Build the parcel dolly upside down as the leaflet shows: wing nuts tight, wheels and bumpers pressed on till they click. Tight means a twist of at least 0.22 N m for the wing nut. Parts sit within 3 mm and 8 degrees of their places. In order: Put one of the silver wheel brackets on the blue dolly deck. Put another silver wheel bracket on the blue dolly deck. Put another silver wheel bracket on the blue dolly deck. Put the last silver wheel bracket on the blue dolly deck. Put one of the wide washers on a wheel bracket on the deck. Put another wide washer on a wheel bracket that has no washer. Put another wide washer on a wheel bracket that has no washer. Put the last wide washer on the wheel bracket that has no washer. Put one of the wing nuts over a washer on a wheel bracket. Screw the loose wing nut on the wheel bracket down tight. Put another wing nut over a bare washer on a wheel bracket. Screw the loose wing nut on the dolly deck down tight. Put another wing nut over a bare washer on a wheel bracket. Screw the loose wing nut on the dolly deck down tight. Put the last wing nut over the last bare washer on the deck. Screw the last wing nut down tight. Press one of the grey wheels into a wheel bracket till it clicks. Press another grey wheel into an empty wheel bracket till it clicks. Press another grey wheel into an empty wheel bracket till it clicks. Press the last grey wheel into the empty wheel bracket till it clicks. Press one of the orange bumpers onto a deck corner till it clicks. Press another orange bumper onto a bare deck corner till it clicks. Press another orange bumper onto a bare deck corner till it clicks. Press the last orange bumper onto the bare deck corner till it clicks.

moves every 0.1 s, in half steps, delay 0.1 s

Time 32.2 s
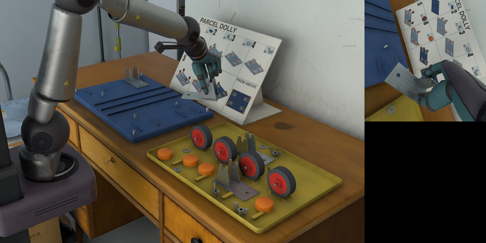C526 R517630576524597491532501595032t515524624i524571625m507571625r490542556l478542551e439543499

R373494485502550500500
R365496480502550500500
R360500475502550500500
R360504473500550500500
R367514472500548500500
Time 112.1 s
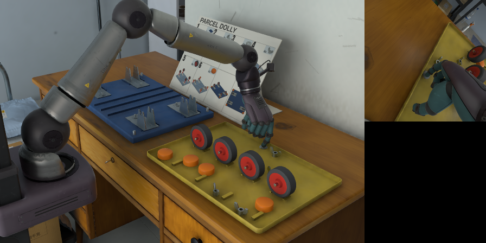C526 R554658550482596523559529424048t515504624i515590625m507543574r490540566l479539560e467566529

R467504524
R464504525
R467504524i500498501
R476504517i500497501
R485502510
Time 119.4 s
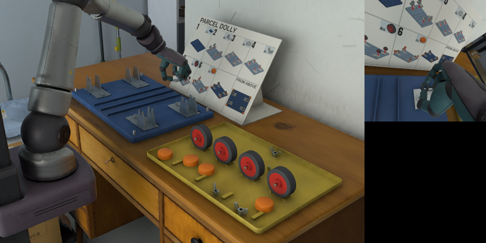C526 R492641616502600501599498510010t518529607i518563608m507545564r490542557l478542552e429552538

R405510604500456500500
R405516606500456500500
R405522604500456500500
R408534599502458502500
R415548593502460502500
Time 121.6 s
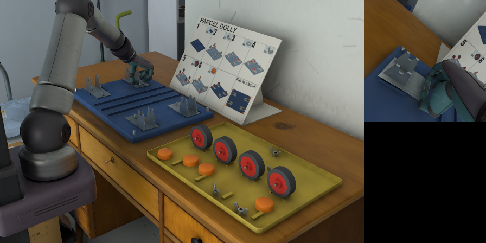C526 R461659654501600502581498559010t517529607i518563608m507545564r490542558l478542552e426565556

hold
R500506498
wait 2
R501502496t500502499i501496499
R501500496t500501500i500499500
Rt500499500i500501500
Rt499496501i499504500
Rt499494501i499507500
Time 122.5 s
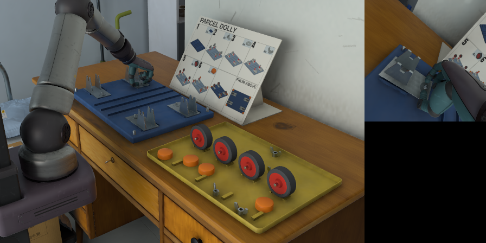C526 R460660654501600502581498559010t518529607i518563608m507545564r490542558l478542552e426566557

Rt499493501i499507500m500499505r500500503l500498504
Ri499505500m500500506r500500504l500499503
R498500498t500496500m500500506r500498506l501498505
R498496498i500499500m500500505l501499504
R498484498t500501500r500499504
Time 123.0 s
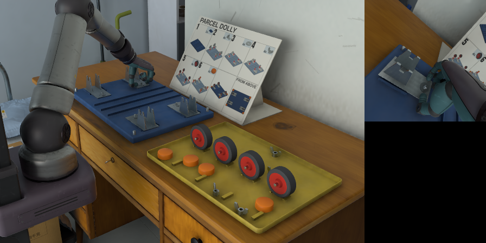C526 R461660653501600502581498559020t516523607i517571608m507544570r490542562l478540556e426566557

R498468498t500505499i500496499m500499500r501500500l501500500
R500456498i500497499m500500497r500500497l501500497
R500454498t500504499i500497499m500500497
R500466498t501499501i500502501m500500503r500500502l500500502
Rt500498501r500500502
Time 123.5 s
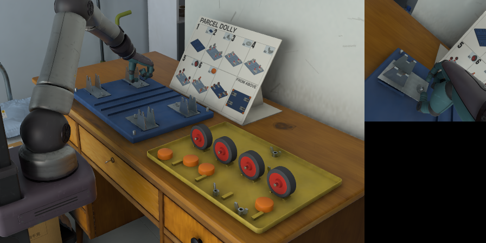C526 R460655653501600502581498559014t517527606i517567607m507544571r490540562l479539556e426564555

Rr500500502
Rr500500502
hold
hold
Rt500499501i499501502
Rt501494508i498508510
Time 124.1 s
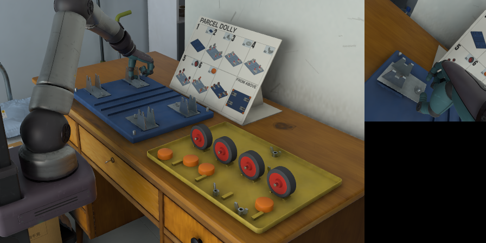C526 R460653653501600502581498559017t517525607i517570608m507543575r490540566l479539559e426563554

Rt502483516i498521516
Rt498472515i499528512
Rt497474508i500522505
Rt499482501
Rt500493499
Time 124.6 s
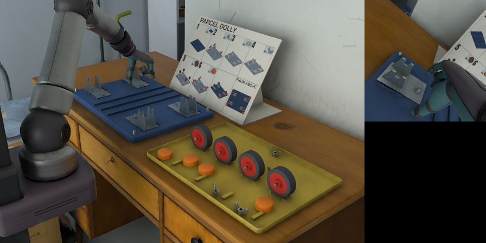C526 R460653653501600502581498559064t515494624i515602625m507543575r490540566l479539559e426563554

Rt500496499i501503499
Rt499498499
Ri500502499
hold
hold
hold
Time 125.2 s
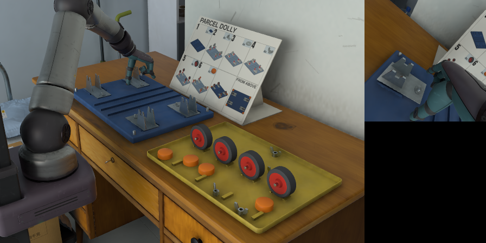C526 R460653653501600502581498559070t515488623i515602625m507543575r490540566l479539559e426563554

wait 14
R503474492t500515501i500491500e510492489
R510452483t500517501i500489500
R532432460498500498500t500515501i500489500
R553428435496500497500t500514500i500489499
R574434413494500497500t500514500i500488500
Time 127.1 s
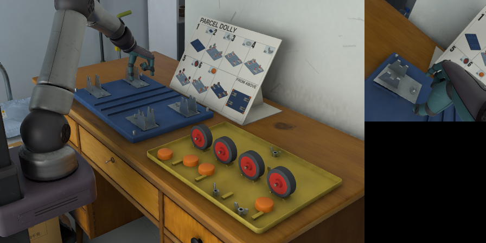C526 R462647651501600502581498559048t515504624i515590625m507543575r490540566l479539559e428561551

R584448398494498497500t500513500i500488500
R590462389494498497500t500510500i500488500
R592474385495500495500t500508500i500488500
R594482384495500495500t500508500i500488500
R596486384492500497500t500509500i500493500
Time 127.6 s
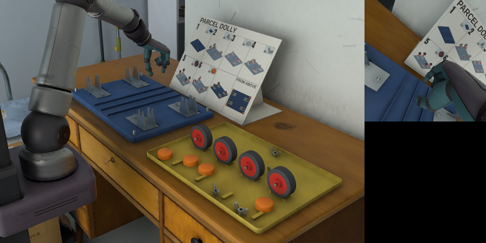C526 R479637632503600498580498560020t515522624i515571625m507543575r490540566l479539559e432552536

R596490384492500497500t500508500i500495500
R596494384492500497500t500504500i500497500
R596498384495500495500t500501499i500496499m499500499
R596498384495500495500t501512496i502486496m500500497r500500498l500500499
R597498382495500495500t500505499i501495499m500500499r500500499l501500500
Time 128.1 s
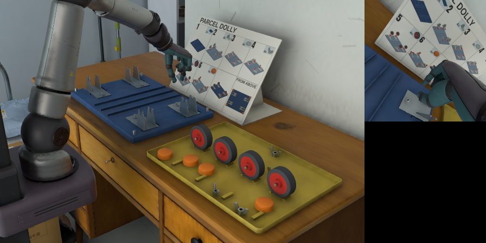C526 R498636610506600494580499560006t515532624i515561625m506543575r490540566l479539559e435547524

R597498382494500497500t501511497i502491497m500500498r500500498l500500498
R597498382495500495500t499494502i499508502m500500502r500500501l500500501
R596496384495500495500
R597498382493500495500
R596498384
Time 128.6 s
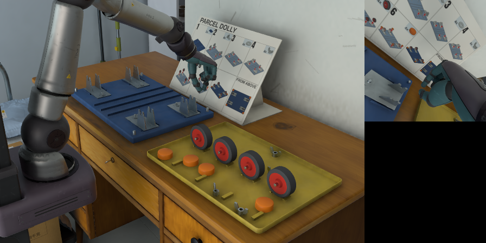C526 R517636587509599490580499560001t515535623i516559625m506543574r490540566l479539559e438545515

R597498382494500497500
R596498384495498495500e542506457
R597500382495500495500
R596504384495500495500
R596508384495500495500
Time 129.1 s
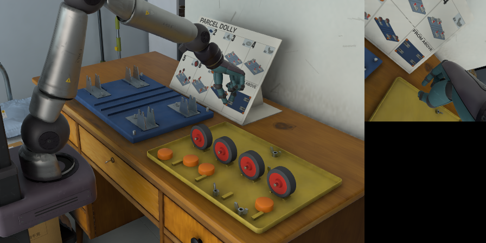C526 R537636564511598486580500560005t515533624i516561625m507543575r490540566l479539560e445546507

R596512384495500495500
R594518384495500495500
R594526386495500495500
R589540393495500495500
R582554402495500495500
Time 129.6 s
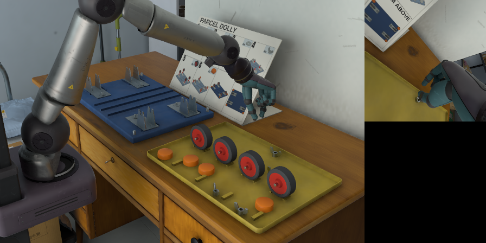C526 R556639541514597482580500560005t515533624i516561625m507543575r490540566l479539560e456550499

R561564425
R539564449
R518546472
R506526487
hold
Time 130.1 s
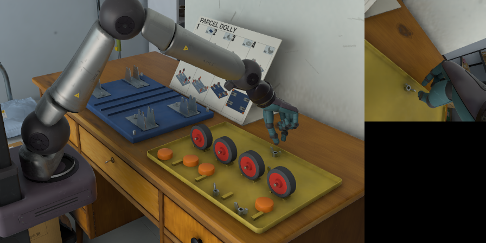C526 R568650527515597480580500560005t515533624i516561625m507543575r490540566l479539560e467557494

hold
hold
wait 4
R498498502
hold
hold
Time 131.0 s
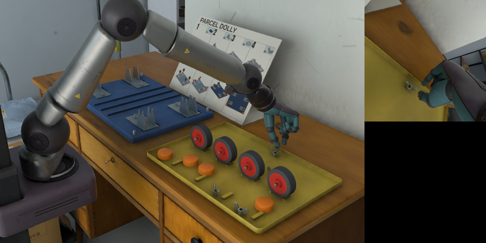C526 R568651527516597480580500560005t515533624i516561625m507543575r490540566l479539560e467557493

hold
hold
R498508498
R498518498
R499530496
R498536498498498500500
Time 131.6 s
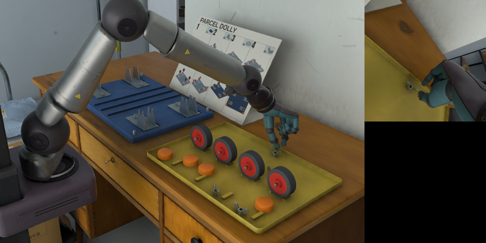C526 R568653527516597480580500560005t515533624i516561625m507543575r490540566l479539560e468557494

R498536498
R498530500
R498518500500500500500
hold
R498502500
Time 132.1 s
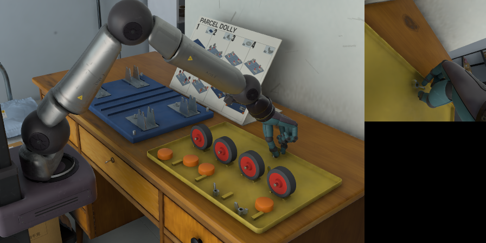C526 R568659527516596479579500561005t515533624i516561625m507543575r490540566l479539560e470559494

hold
Rt500504500i500497500
hold
Rt500504500i500496500
Rt500504500i500496500
Rt500504500i500496500
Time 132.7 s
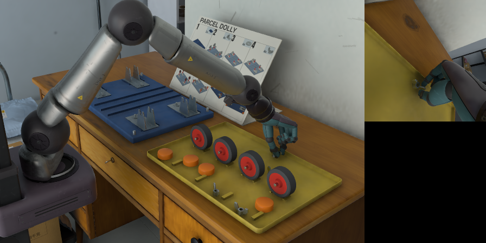C526 R568660527516597479579500561000t515536624i516558625m507543575r490540566l479539560e471560494

Rt500504500i500496500
Rt500500499i500498500
Rt501504498i501495498m500500499r500500499l500500499
Rt501509497i502491496m500500497r500500497l500500497
Rt501510497l501500497
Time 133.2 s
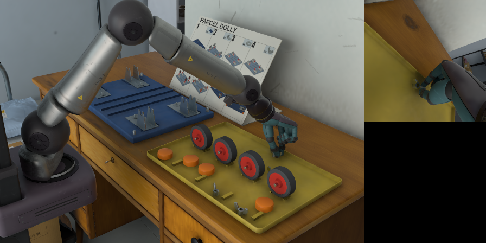C526 R568659527516597479579500561000t515538624i516554626m507543574r490540566l479539560e471560494

Rm500500497r500500497l501501497
Rm500500497r500500497l501501497
Rm500500497r500500497
Rm500500497r500500497l500500498
hold
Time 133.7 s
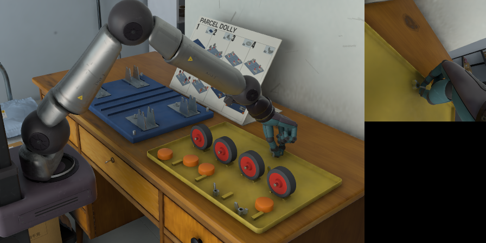C526 R568659527516597479579500561000t515540624i517554625m507544569r490540561l479540555e471560494

Rm500500497r500501497l500500498
hold
R498486500m500500497l500501498
R498464502m500500497r499501499
R488434511500496500500
R474410527500488500500m500501498r500501499l500501499
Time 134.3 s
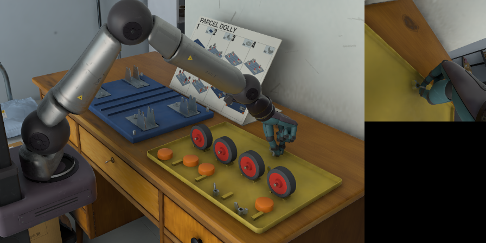C526 R568658527516597479579500561000t515540624i517554625m507544564r490541557l478541551e470559494

R457400549500480500500
R438408570502472500500
R423424589502466500500
R414442599502462500500
R409456605502458500500
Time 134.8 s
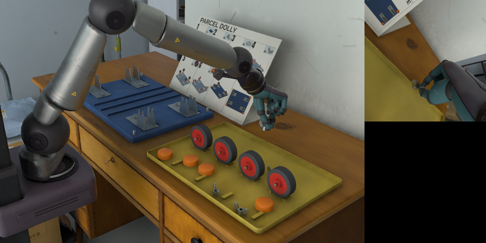C526 R560641537519597482570500571000t515540624i517554625m507545562r490542556l478542551e460552492

R407468608502456500500
R407476608502456500500
R404484610502456500500
R404488612502456498500
R404494612502456500500e504502501
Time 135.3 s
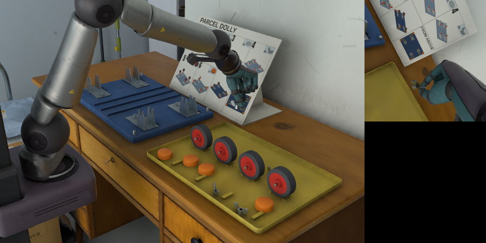C526 R542634558523597489547499588000t515540624i517554625m507545562r490542556l478542551e454549491

R404496610502456500500e514506504
R404498610502456500500
R406498610502456500500
R404498610502456500500t502508497r499501500
R406498610502456500500
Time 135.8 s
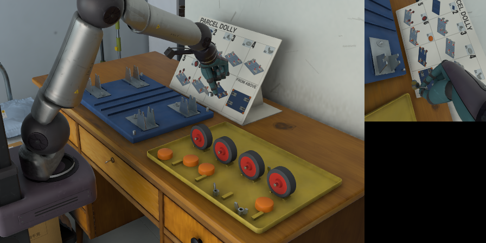C526 R524634581526597497519498598000t515540624i517554625m507545562r490542556l478542551e456550493

R406498610502456500500
R406498610504456501500
R404498610504456501500
R406498610502456500500
R406498610502456500500
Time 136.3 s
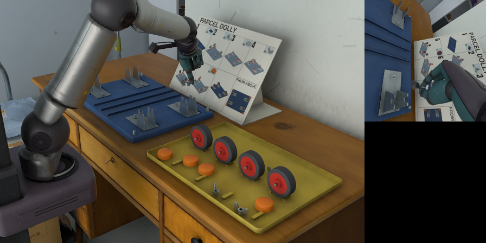C526 R505634604525597506488497599000t516540624i517554625m507545562r490543556l478542551e462553500

R406500610502456502500
R406502610502456502500
R407504608502456500500
R407510608502456500500
R407514608504456501500
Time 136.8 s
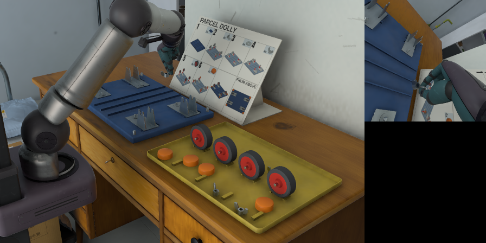C526 R487634627522597514459496591000t516540624i517554625m507545562r490543556l478542551e470561513

R409522609504456503500
R411534605502458502500
R416548598502462500500
R430558581502468500500
R450564556502478500500
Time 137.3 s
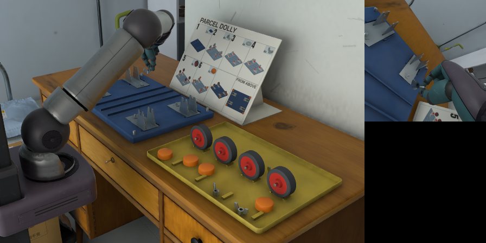C526 R469639649516597520434495575000t516540624i517554625m507545562r490543556l478542551e474574533

R471554532502486500500
R486534512
hold
hold
hold
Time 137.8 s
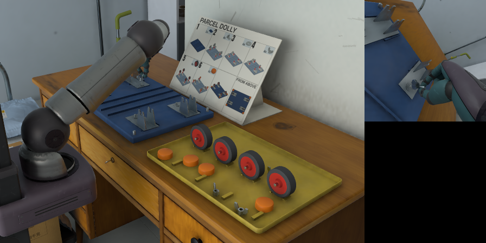C526 R463649656513597522427495568000t516540624i517554625m507545562r490543556l478542551e474582542

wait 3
R501498496
hold
hold
R500498498500500502500
R502504498497500504500
R502508498497500506500
R502512498
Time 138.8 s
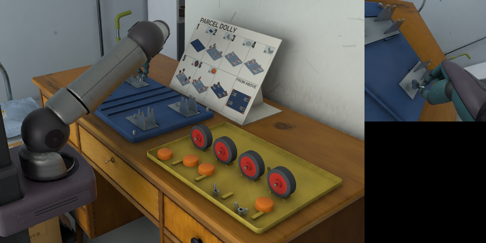C526 R463649656513597522427494568000t516540624i517554625m507545562r490543556l478542551e475583542

R501512496
R501514496
R501512496
R500508498
hold
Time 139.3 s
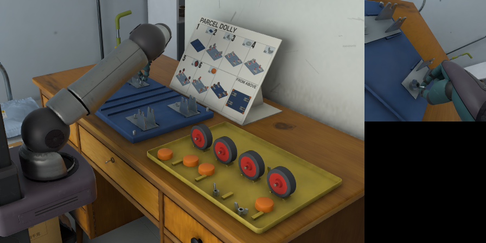C526 R463652656511597521427493568000t516540623i517554625m507545562r490543556l478542551e476585543

hold
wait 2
Rt502505499i501494498
Rt500501500i500499500
Rt500499500i500502500
Rt500497500i500503500
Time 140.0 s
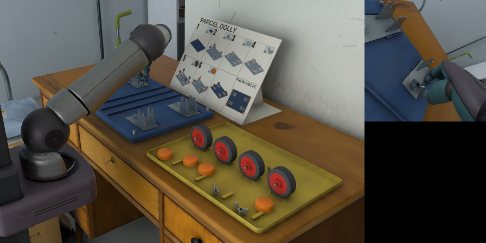C526 R463653656511597521427493568000t515539624i517555625m507545562r490543556l478542551e476585543

Rt500493500i499507500m500500501r500500501l500500501
Rt500481500i499518500m500499505r500498503l500498504
Ri499516500m500497506r501497504l501497504
Rt500489500i499510500m500499507r500500504l500499504
Rm500500506r500500504l501500502
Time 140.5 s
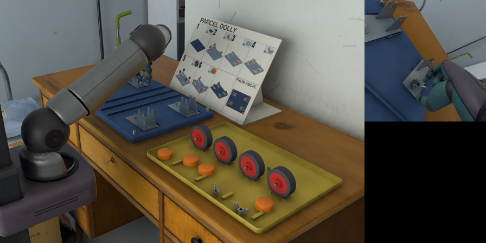C526 R463653656511597521427493568021t515522624i516573625m507543568r490540560l478539554e476585543

Rm500501505r500500502l501500502
R503498494498502498500r500500502
R512496484497504492500r500500502l500500502
R522494475496506485500r500500502l500500502
R532494470496506487500r500500502
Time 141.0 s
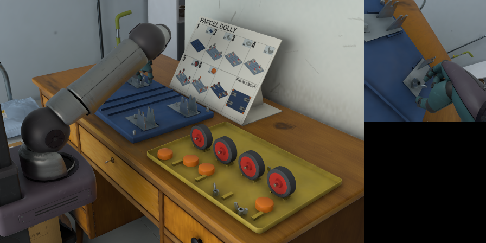C526 R464653655513597520428496569024t515520624i515574625m507543574r490541564l478539558e475584543

R535498466497506492500l500500502
R527498461498506498500r500499501
R516500454500506500500
R499500451500506500500i500496500
R482500455500506500500i501494500l501500500
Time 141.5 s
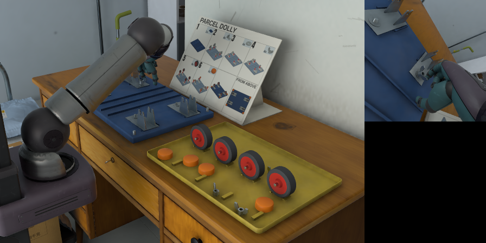C526 R469652649518597518431500572027t515520624i514579626m507543574r490540566l478539560e475579537

R466500465
R455500478498504500500i502493499
R450500495498504500500i502493499
R452500512500504500500
R464502529500504500500
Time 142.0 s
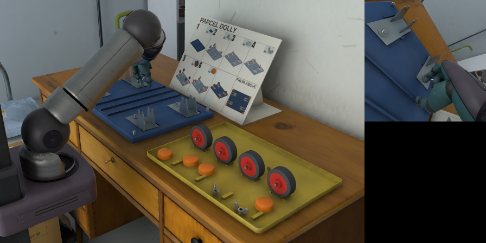C526 R463652644519597517434500575022t515520624i515569624m507543574r490540566l479539560e473573533

R477502539500504500500i501503501
R496502542500506500500i501505501
R513500538500506500500i500506501
R530498528500506500500i499507501
R540498516500506500500i498507501
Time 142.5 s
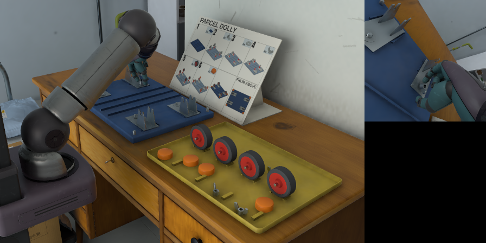C526 R461653651519597516436500577023t515520624i517571625m507543574r490540566l479539560e470575539

R545498498500506500500i498505500
R543498482502506498500
R531498466502506498500i499499500
R516498456500506500500i499497500e511484463
R500498452500506500500i500495500
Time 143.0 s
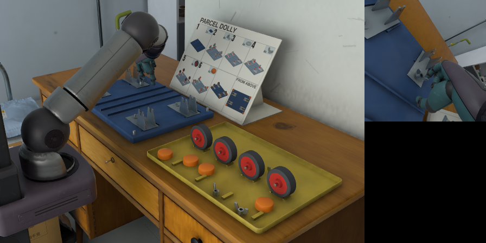C526 R468653650520597516439500579027t515520624i515580626m507543574r490540566l479539560e472576538

R484498455500506500500i500493499
R466498465500506500500i501491499
R455498476500506500500i502491499
R448500493i502492500
R450502509498504500500i502492500
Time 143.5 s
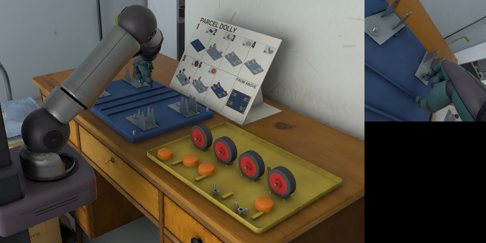C526 R465652644521597515443500582025t515520624i514575625m507543574r490540566l479539560e470570533

R462502527500504500500
R475502539500504500500i501501500
R492502541500506500500i501504501
R509502540i500506501
R528500532500506500500i499509501
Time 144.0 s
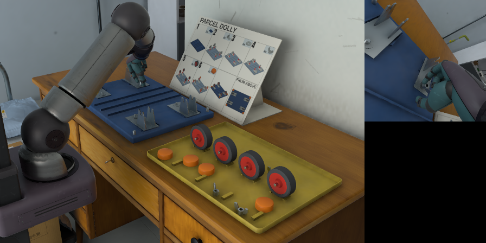C526 R459653649521597514446500584020t515520624i517566624m507543574r490540566l479539560e466570537

R540500518500506500500i499509501
R544498500500506500500i498507501
R541498483500506500500i498504500
R533498468500506500500
R518498458500506500500i499498500
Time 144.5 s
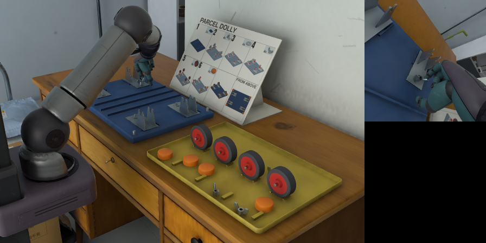C526 R466653651522597513449500586027t515520624i515579626m507543574r490540566l479539560e467572540

R500498454500506500500i500496500
R484498455500506500500i500494500
R469498463500506500500i501492499
R457498476500506500500i502491499
R448500493500506500500i502491499
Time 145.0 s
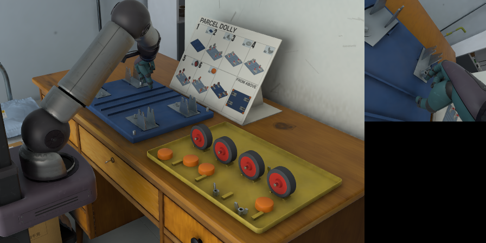C526 R466653644522597512453500588026t515520624i513578625m507543574r490540566l479539560e466567534

R450500509i502492500
R461502523500504500500i502494500
R473502533
R484502526i501503501
Ri501505501
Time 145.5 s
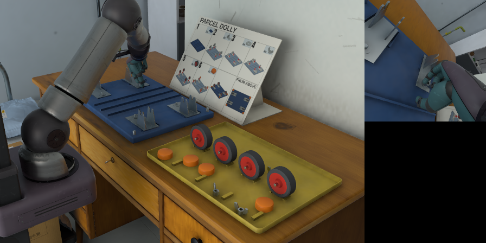C526 R459653647523597511456500590021t515520624i516567624m507543574r490540566l479539560e461565537

Ri500506501
Ri499507500
Ri499507500
Ri499507501
Ri499506501
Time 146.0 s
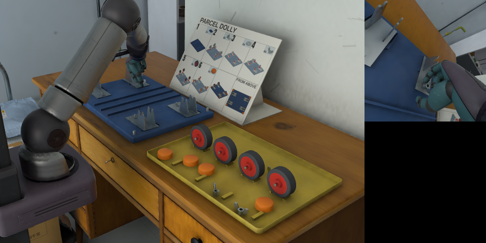C526 R458653648523597511456500590023t515520624i516572625m507543574r490540566l479539560e460565538

Ri499505501
R500498500500502500500i499503500
R505496511
R509494523500504500500i499503500
R521494527500506498500
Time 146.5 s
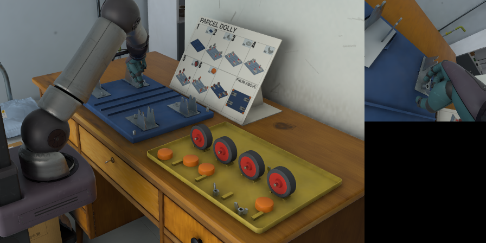C526 R458653649523597511457500590025t515520624i516575626m507543574r490540566l479539560e460566539

R531496522
R541498508500506500500i499502500
R543498492500506500500
R538500473500506500500i499499499
R527498461500506500500i499497499
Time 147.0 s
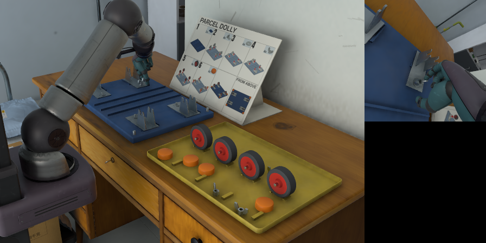C526 R465653652523597510460500592027t515520624i515579626m507543574r490540566l479539560e461568541

R510498453500506500500i499496499
R494498453500506500500i500495500
R475500458500506500500i501494500
R462498469500506500500i501493500
R454500486500506500500i502492500
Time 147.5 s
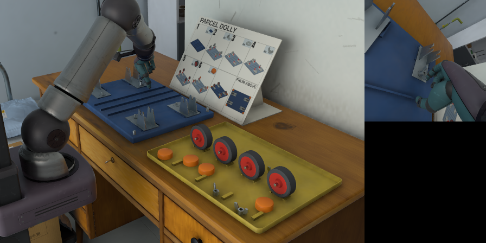C526 R465653644524597509464500593027t515520624i513579625m507543574r490540566l479539560e460564536

R449500501500506500500i502491500
R455502518
R461502531500504500500i502493499
R482500542500504500500i501500500
R502500545500504500500i501503500
